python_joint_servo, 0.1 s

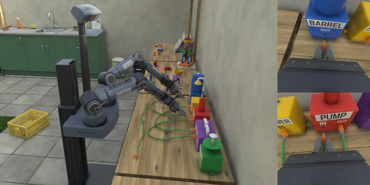R joints -35 87 5 54 87 -42 102, 659 179 52, 76 0 -65, 0 -100 0, 16. L joints 46 57 18 67 22 10 108, 659 514 49, 73 0 -68, 0 -100 0, 16. Torso joints 527. Base. Camera 516 -1505 944, -11 91 -40, 99 12 0
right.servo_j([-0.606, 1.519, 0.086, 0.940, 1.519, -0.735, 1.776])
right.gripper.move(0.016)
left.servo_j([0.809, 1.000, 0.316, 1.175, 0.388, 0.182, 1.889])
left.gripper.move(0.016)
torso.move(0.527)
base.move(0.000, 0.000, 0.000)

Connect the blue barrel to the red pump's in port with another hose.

right.servo_j([-0.602, 1.521, 0.086, 0.934, 1.519, -0.732, 1.772])
right.gripper.move(0.000)
left.servo_j([0.802, 1.001, 0.307, 1.169, 0.389, 0.188, 1.894])
left.gripper.move(0.000)
